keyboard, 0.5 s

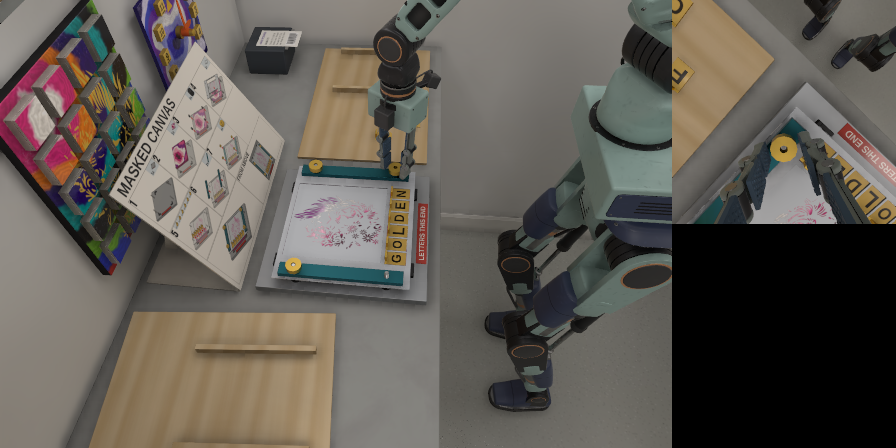R 79 719 721, 1 100 0, 76 -1 -64, 36. Base. Camera 799, -5 78 62, 100 6 0

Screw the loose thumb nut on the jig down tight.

> q57 j1
